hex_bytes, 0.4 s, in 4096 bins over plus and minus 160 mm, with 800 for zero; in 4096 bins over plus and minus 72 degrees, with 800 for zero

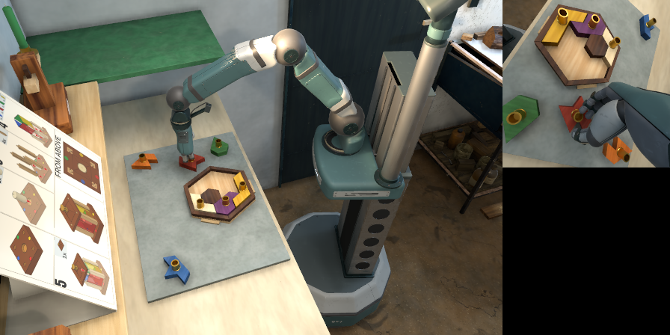R -222 967 1028, -5 80 60, -3 60 -80, 30, tips 15 24 124, 24 70 125, 6 69 125. Base. Camera 1058, -1 72 69, 100 1 0

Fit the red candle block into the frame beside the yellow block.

8007FF8147B48E0AD7AF7800800800800800800800800800800800800
